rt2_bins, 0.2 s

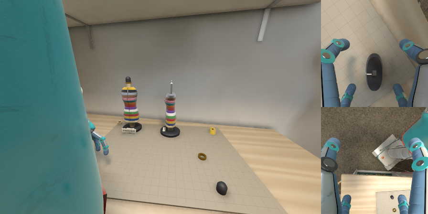R 311 -221 510, -28 -20 -94, -9 98 -19, 126, tips 0 -73 123, 72 0 123, 0 72 123, -72 0 123. L 94 446 71, 9 -34 -94, -52 -82 25, 102, tips 0 58 123, 58 0 123, 0 -57 123, -58 0 123. Base. Head 56 18. Camera 129 77 334, 54 78 -31, 82 -57 0

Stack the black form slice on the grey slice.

0 128 128 128 128 128 128 0 128 128 128 128 128 128 128 128 128 128 128 128 128 128 110 128 128 126 93 128 116 128 119 128 128 128 139 128 137 128 128 128 128 128 128 128
